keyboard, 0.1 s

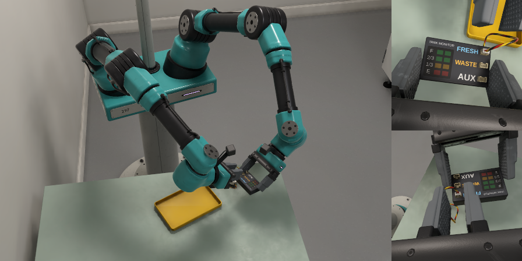R 85 1178 1032, 71 51 48, 56 0 -83, 20. L 145 1217 1037, -69 55 -47, -56 0 83, 79. Camera 1312, -2 69 72, 100 3 0

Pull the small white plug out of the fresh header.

R> d2 f1 w1 L> x10
